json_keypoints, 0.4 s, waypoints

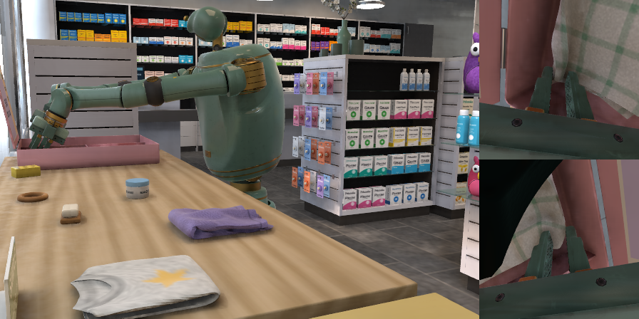R 759 -104 55, 48 15 -86, 88 -9 47, 18. L 765 32 39, 48 -4 -88, -88 2 -48, 18. Base. Camera 800 1690 267, -41 -90 -15, -91 42 1
{"right": {"points": [701.3, -121.6, 158.7, 742.4, -102.0, 46.0, 775.9, -105.5, 64.1]}, "left": {"points": [707.0, 37.6, 144.1, 748.1, 32.6, 29.9, 781.2, 32.0, 48.1]}, "base": [0.0, 0.0, 0.000]}

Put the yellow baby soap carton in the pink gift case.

{"right": {"points": [698.4, -120.7, 184.0, 737.2, -101.1, 70.0, 775.9, -105.0, 91.0]}, "left": {"points": [705.2, 37.5, 170.1, 743.0, 33.2, 54.2, 781.5, 32.4, 75.1]}, "base": [-0.1, -0.5, 0.000]}
